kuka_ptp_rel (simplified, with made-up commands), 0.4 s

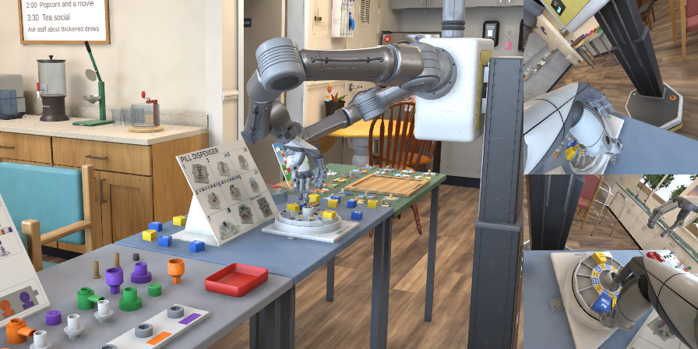R joints 57 38 -77 72 -67 66 86, 534 -69 88, 0 0 -100, -58 82 0, 30, tips 13 19 134, 16 81 136, 7 48 71, -11 46 62. L joints 74 70 -101 110 -54 54 80, 406 200 201, 0 0 -100, 66 75 0, 53, tips 13 -16 134, 25 -86 136, 7 -86 136, -11 -86 131. Torso joints 822. Base. Camera -314 1921 600, 44 -88 -20, -89 -45 0

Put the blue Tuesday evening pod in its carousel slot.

R: PTP_REL {A1 0.61, A2 4.07, A3 0.34, A4 0.06, A5 1.60, A6 7.67, A7 -10.36}
R: GRIP(36.4)
R: SET_index({index_x 0.0, index_y 1.5, index_z 0.0})
R: SET_middle({middle_x 0.0, middle_y 0.3, middle_z 4.9})
R: SET_ring({ring_x 0.1, ring_y -0.8, ring_z 4.9})
L: GRIP(53.5)
